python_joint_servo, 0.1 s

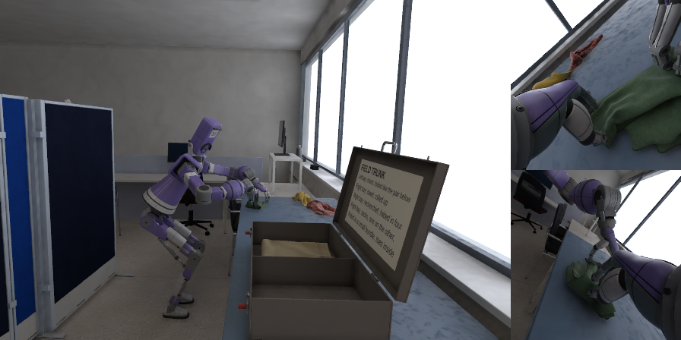R joints 85 61 -51 106 109 -51 -44, 520 -141 39, 12 33 -94, 31 88 35, 3, tips 19 41 123, 25 59 126, 4 58 125, -13 54 122. L joints 109 30 -75 103 48 -76 53, 584 17 20, 0 0 -100, -95 31 0, 49, tips 15 -15 125, 21 -79 126, 4 -79 125, -13 -80 122. Torso joints 284. Base. Camera 487 -2355 543, 2 99 -12, 100 -2 3
right.servo_j([1.490, 1.059, -0.884, 1.846, 1.907, -0.895, -0.768])
right.gripper.move(0.003)
right.move_thumb(0.019, 0.041, 0.123)
right.move_index(0.025, 0.059, 0.126)
right.move_middle(0.004, 0.058, 0.125)
right.move_ring(-0.013, 0.054, 0.122)
left.servo_j([1.895, 0.518, -1.316, 1.795, 0.829, -1.330, 0.933])
left.gripper.move(0.049)
left.move_thumb(0.015, -0.015, 0.125)
left.move_index(0.021, -0.079, 0.126)
left.move_middle(0.004, -0.079, 0.125)
left.move_ring(-0.013, -0.080, 0.122)
torso.move(0.284)
base.move(0.000, 0.000, 0.000)

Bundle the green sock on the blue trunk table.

right.servo_j([1.490, 1.059, -0.883, 1.846, 1.908, -0.895, -0.769])
right.gripper.move(0.000)
right.move_thumb(0.020, 0.074, 0.105)
right.move_index(0.020, 0.037, 0.116)
right.move_middle(0.005, 0.047, 0.120)
right.move_ring(-0.012, 0.053, 0.122)
left.servo_j([1.892, 0.518, -1.317, 1.794, 0.826, -1.327, 0.933])
